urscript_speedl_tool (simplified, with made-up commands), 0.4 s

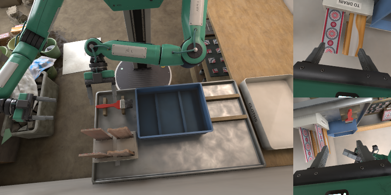R -433 621 219, 90 42 8, -9 0 100, 70. L -193 574 234, 8 52 -85, 100 0 10, 83. Base. Camera 1570, -3 92 40, 100 3 0

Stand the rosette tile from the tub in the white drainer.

halt
